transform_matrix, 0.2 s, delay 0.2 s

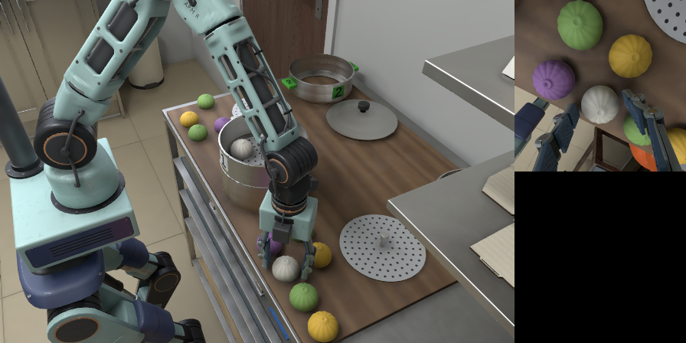R 352 -283 42, 0 0 -100, 71 -70 0, 71. Base. Camera 71 -755 789, 32 68 -67, 90 -43 -1
matrix: 0.703 0.711 -0.001 0.352 0.711 -0.703 0.000 -0.283 0.000 -0.001 -1.000 0.042; gripper: 0.071
base: 0.000 0.000 0.000

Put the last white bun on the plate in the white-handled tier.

matrix: 0.702 0.712 0.001 0.352 0.712 -0.702 -0.002 -0.283 0.000 0.002 -1.000 0.038; gripper: 0.053
